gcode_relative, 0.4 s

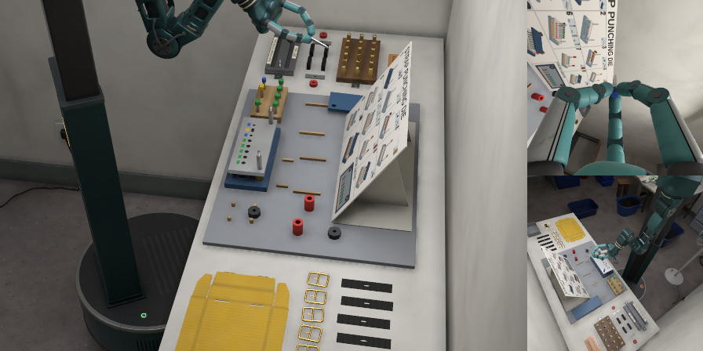R 424 -267 354, 62 -74 -27, -11 -42 90, 7, tips 0 -12 151, 10 6 151, -10 6 152. Base. Camera -193 -1729 1358, 24 70 -68, 94 -34 -2

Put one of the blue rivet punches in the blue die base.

G91 G1 X-29.3 Y-18.0 Z-21.2 A11.3 B-4.4 C-15.8 S0.0
